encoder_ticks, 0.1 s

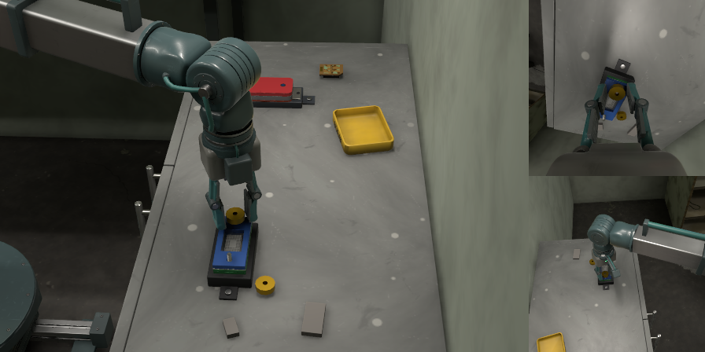R joints 34 89 154 169 0 -89 -138, 699 -438 854, 0 0 -100, 97 25 0, 33. Torso joints 601. Base. Camera 697 -1208 1566, 4 76 -64, 100 -8 -3
2435,3064,154,169,2050,1032,475,33,601,0,0,2048

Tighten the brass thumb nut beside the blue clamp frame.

2435,3065,154,169,2050,1032,151,17,601,0,0,2048
